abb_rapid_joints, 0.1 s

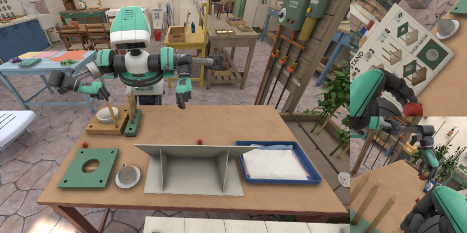R joints 89 47 -51 95 129 -86 -45, 464 -93 242, -15 30 -94, -15 93 32, 0, tips 21 44 80, 17 47 124, 6 43 74, -10 40 66, -22 38 60. L joints 67 88 -31 133 76 -75 31, 466 293 201, 12 12 -99, -97 21 -10, 17, tips 15 -29 124, 24 -60 125, 6 -61 125, -10 -43 56, -22 -42 51. Torso joints 163. Base. Camera 1163 283 696, -77 -3 -63, -2 100 -3
T_ROB_R: MoveAbsJ [88.9,47.1,-51.0,94.7,129.0,-86.2,-44.8], vmax, fine, tool0;
T_ROB_R: g_MoveTo 0.0;
T_ROB_R: Set_thumb [21.1,44.1,80.2];
T_ROB_R: Set_index [17.4,46.6,124.1];
T_ROB_R: Set_middle [6.0,43.5,74.3];
T_ROB_R: Set_ring [-9.8,40.0,66.0];
T_ROB_R: Set_little [-22.4,38.5,60.0];
T_ROB_L: MoveAbsJ [67.0,88.3,-30.6,133.1,76.1,-75.3,31.5], vmax, fine, tool0;
T_ROB_L: g_MoveTo 16.6;
T_ROB_L: Set_thumb [15.3,-29.2,124.2];
T_ROB_L: Set_index [23.8,-60.1,125.0];
T_ROB_L: Set_middle [5.6,-61.5,125.2];
T_ROB_L: Set_ring [-10.0,-42.9,55.5];
T_ROB_L: Set_little [-22.0,-41.8,50.6];
Set_torso [163.5];
Set_base [0.0,0.0,0.0];

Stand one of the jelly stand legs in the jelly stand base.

T_ROB_R: MoveAbsJ [87.8,47.2,-51.5,95.0,128.4,-85.7,-45.6], vmax, fine, tool0;
T_ROB_R: Set_thumb [21.1,44.2,80.1];
T_ROB_R: Set_index [16.6,47.6,124.8];
T_ROB_R: Set_middle [6.0,43.5,74.2];
T_ROB_R: Set_ring [-10.0,39.9,65.7];
T_ROB_R: Set_little [-22.0,39.3,59.9];
T_ROB_L: MoveAbsJ [67.1,87.9,-30.6,132.9,75.9,-75.7,31.4], vmax, fine, tool0;
T_ROB_L: g_MoveTo 2.1;
T_ROB_L: Set_thumb [16.8,-50.1,117.2];
T_ROB_L: Set_index [21.7,-50.7,121.9];
T_ROB_L: Set_middle [6.0,-51.8,120.8];
T_ROB_L: Set_ring [-10.1,-43.1,55.2];
T_ROB_L: Set_little [-21.6,-41.8,50.6];
Set_base [-0.1,0.0,0.0];
